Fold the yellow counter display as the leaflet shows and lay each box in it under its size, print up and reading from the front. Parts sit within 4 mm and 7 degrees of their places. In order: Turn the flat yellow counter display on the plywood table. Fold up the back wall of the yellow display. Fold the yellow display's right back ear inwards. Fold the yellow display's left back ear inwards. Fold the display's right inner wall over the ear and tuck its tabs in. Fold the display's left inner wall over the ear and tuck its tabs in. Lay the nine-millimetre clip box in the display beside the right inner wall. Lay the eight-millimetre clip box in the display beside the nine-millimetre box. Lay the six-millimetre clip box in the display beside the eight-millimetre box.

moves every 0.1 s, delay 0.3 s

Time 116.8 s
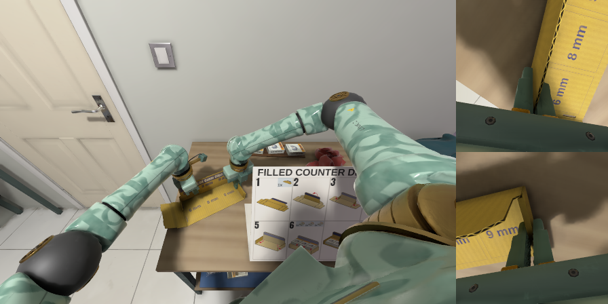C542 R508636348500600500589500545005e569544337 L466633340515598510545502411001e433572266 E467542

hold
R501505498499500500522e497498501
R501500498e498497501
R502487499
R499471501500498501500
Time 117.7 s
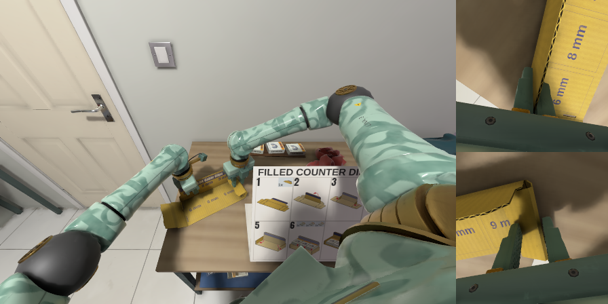C542 R508629348499600500588501548028e570540337 L466632340515598510545503411001e433572266 E467542

R488472505499459508500
R487473504500458508500
R484479503502458507500
R480487502504459505500e487499504
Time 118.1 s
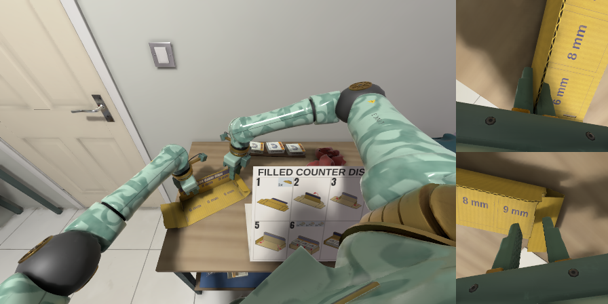C542 R503617350489599496549509587027e575537335 L466632340514598510545503411001e433572266 E467542

R475494500505459504500e480502506
R473498499507460504500e479503506
R478503498506467503500
R485509498505477502500
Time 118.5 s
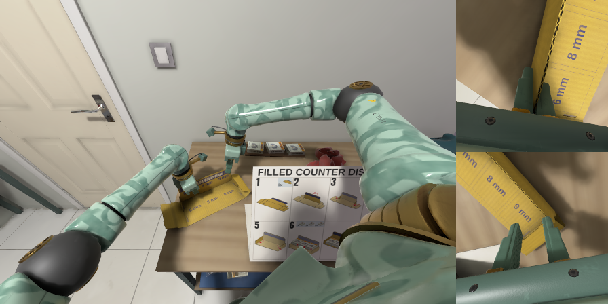C542 R495611351484598493490506599027e571538337 L466632340514598510545503411001e433572266 E467542

R492526499503487501500
R496542498501495501500
R499547498
R500540499
